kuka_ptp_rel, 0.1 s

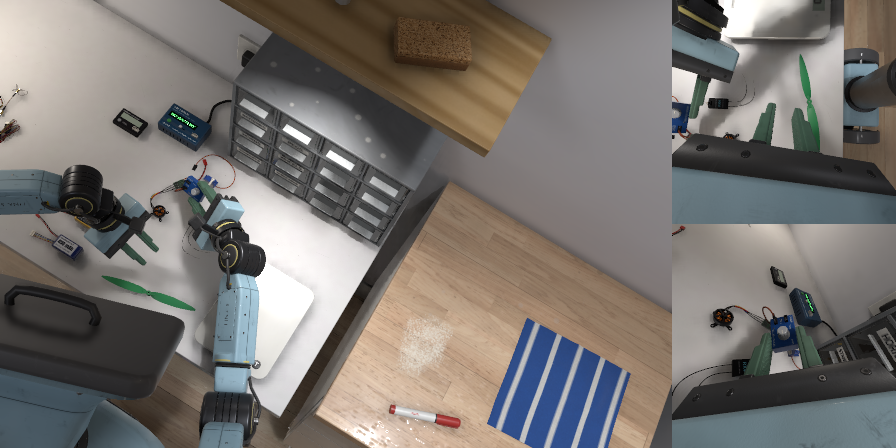R joints 31 -10 -26 68 -132 44 -96, 568 136 63, 47 79 -39, 70 -7 71, 33. L joints 52 54 -64 116 -96 65 -49, 396 143 90, 6 -54 -84, -97 15 -17, 24. Torso joints 228. Camera 31 -223 1479, 41 5 -91, 49 -85 17

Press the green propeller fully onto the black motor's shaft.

R: PTP_REL {A1 -0.23, A2 0.24, A3 -0.04, A4 0.36, A5 -0.26, A6 -0.11, A7 4.27}
R: GRIP(0.0)
L: PTP_REL {A1 -0.58, A2 0.18, A3 -0.32, A4 2.30, A5 -2.54, A6 -0.25, A7 6.60}
